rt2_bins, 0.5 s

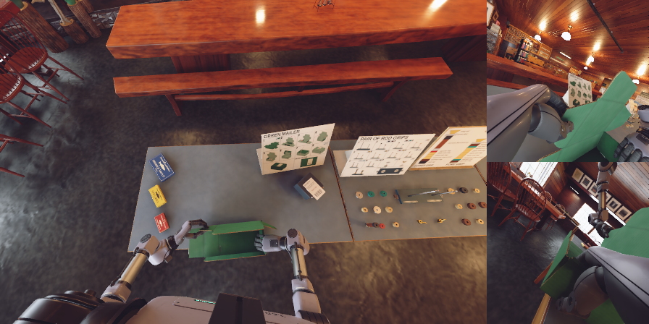R 139 -110 830, 1 30 -95, -21 93 29, 33, tips 14 23 126, 23 71 125, 5 71 125, -13 72 121, -33 72 109. L 170 189 970, 10 -90 -42, -97 1 -25, 0, tips 16 -49 122, 22 -63 124, 5 -60 124, -12 -59 122, -31 -60 109. Base. Head 8 68. Camera 216 8 1829, 36 5 -93, 14 -99 0

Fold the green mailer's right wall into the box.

0 127 129 129 117 152 130 169 128 130 128 128 124 128 128 125 128 128 125 129 129 124 128 128 128 128 129 128 129 255 128 128 128 128 128 128 128 128 128 129 129 127 128 128 128 128 128 128 128 128
